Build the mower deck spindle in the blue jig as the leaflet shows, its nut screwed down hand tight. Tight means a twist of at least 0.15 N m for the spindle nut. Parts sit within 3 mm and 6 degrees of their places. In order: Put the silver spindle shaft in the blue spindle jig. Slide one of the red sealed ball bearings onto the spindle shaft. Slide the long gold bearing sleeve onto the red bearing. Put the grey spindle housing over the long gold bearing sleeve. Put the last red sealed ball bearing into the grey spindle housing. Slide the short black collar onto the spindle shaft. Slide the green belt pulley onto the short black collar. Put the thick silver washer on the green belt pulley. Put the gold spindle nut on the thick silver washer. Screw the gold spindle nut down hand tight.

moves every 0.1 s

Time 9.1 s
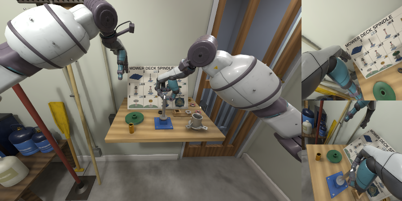C528 R517557361497600504434495575002t524542633i527572636m508556578e624567302 L463532387500600499503499400119t522514652i530370654m506370654e378529303

hold
hold
hold
R500502500
R500505500
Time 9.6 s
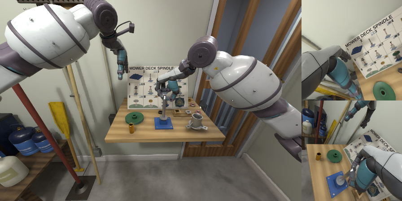C528 R517558361497600504434494575002t524542633i527572636m508556578e624567302 L463532387500600499503499400119t522514652i530370654m506370654e378529303

R500507500
R500507500t501510495i502490494
Rt500503498i501496498
Rt500499500i500501500
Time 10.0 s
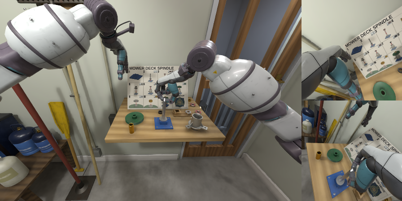C528 R517561361496600505434494575002t524541633i527572635m508556578e625569301 L463532387500600499503499400119t522514652i530370654m506370654e378529303

hold
Rt500499500
Rt500499500i500501500
Rt500497500i499503500
Rt500493501i499509500m500499504
Rt500491500i499510500m500498508
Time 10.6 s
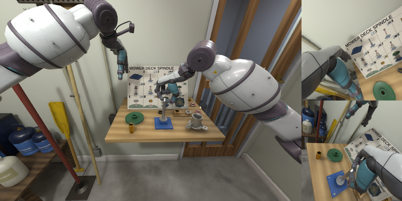C528 R517561361496600504434494575009t524537634i526577636m508556579e625569301 L463532387500600499503499400119t522514652i530370654m506370654e378529304

Rt500495500m500499510
Rt500499499m500499509
Rm500500506
Rm500500504
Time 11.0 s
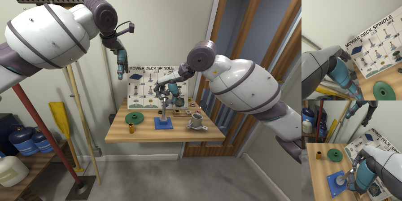C528 R517561361497600504434494575016t524533633i526584636m508554590e625569301 L463532387500600499503499400119t522514652i530370654m506370654e378529304

Ri500500499
hold
hold
R505499504
R511498509
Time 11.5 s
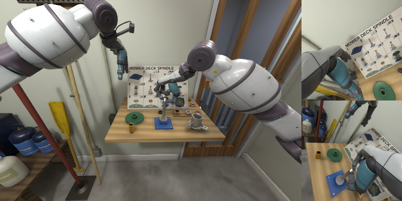C528 R518560362497600504434494575016t524533633i526584635m508554592e625569301 L463532387500600499503499400119t522514652i530370654m506370654e378529304

R523500516498501502500
R534503521497503504500t500498500i500502500
R545510524496506506500t500494500i499505500
R550516522495508507500t500491500i499508500
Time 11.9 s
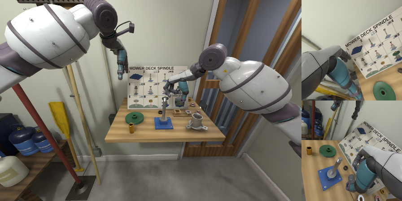C528 R532563370491600500439494579021t524529633i525587635m508554592e631570295 L463532387500600499503499400119t522514652i530370654m506370654e378529303

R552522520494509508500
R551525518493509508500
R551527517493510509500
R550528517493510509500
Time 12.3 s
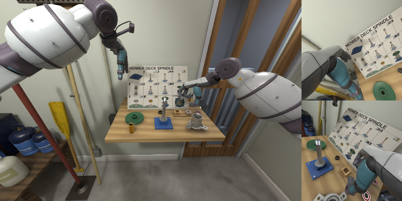C528 R553573377478597492451496587029t524524633i525592635m508554592e641574283 L463532387500600499503499400119t522514652i530370654m506370654e378529303

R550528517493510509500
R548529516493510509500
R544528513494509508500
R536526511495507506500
